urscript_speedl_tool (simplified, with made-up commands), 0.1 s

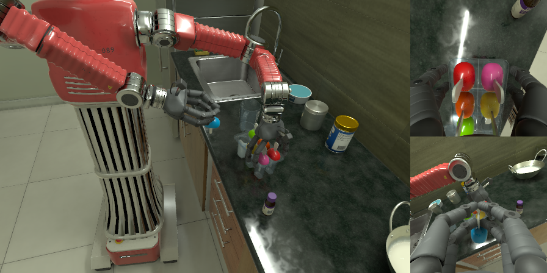R 37 444 630, 94 34 10, -1 29 -96, 0, tips 18 -7 146, 18 6 146, -18 8 146, -18 -8 147. L 235 632 643, 7 99 -12, -89 0 -46, 106, tips 18 61 147, 18 -61 147, -18 -61 147, -18 62 147. Camera 1591, 2 65 76, 100 -3 0

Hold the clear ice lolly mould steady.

right: speedl(in_tool([0.000, 0.000, 0.000, 0.00, 0.00, 0.00]), a=5)
right: rq_move(255)
right: set_thumb([0.000, 0.000, 0.000])
right: set_index([0.000, 0.000, 0.000])
right: set_middle([0.000, 0.000, 0.000])
right: set_ring([0.000, 0.000, 0.000])
left: speedl(in_tool([0.000, 0.000, 0.000, 0.00, 0.00, 0.00]), a=5)
left: rq_move(64)
left: set_thumb([0.000, -0.022, -0.009])
left: set_index([0.000, -0.029, 0.000])
left: set_middle([0.000, 0.035, -0.010])
left: set_ring([0.000, -0.032, 0.000])
